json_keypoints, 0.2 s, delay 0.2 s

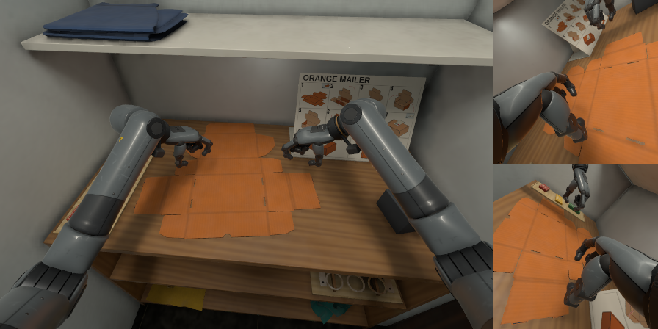R 613 -164 119, 3 9 -100, 39 91 10, 30, tips 17 14 112, 27 77 110, 6 44 75, -13 40 66. L 623 159 118, 6 -7 -100, -66 74 -9, 30, tips 17 -14 112, 27 -77 110, 6 -44 75, -13 -40 67. Base. Head 0 46. Camera 131 0 597, 70 0 -72, 0 -100 0
{"right": {"points": [610.0, -174.9, 238.9, 603.3, -186.4, 117.1, 622.8, -141.0, 121.8], "thumb": [17.2, 14.4, 112.3], "index": [26.7, 77.3, 110.2], "middle": [5.6, 43.8, 74.5], "ring": [-13.1, 40.2, 66.5]}, "left": {"points": [616.1, 167.5, 237.4, 606.2, 177.9, 115.7, 639.2, 141.0, 120.0], "thumb": [17.2, -14.4, 112.3], "index": [26.7, -77.3, 110.2], "middle": [5.6, -43.9, 74.5], "ring": [-13.1, -39.9, 66.7]}, "base": [0.0, 0.0, 0.000], "head": [-0.001, 0.799]}

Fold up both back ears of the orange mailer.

{"right": {"points": [675.4, -143.2, 209.9, 670.9, -155.2, 87.9, 685.6, -107.0, 93.1], "thumb": [17.3, 13.9, 110.3], "index": [26.8, 77.1, 108.7], "middle": [5.6, 44.0, 74.2], "ring": [-13.0, 40.4, 66.8]}, "left": {"points": [671.1, 228.1, 211.8, 666.5, 239.2, 89.8, 685.4, 192.3, 95.4], "thumb": [17.3, -13.4, 110.3], "index": [26.8, -77.1, 108.7], "middle": [5.6, -43.9, 74.8], "ring": [-13.1, -39.9, 67.2]}}
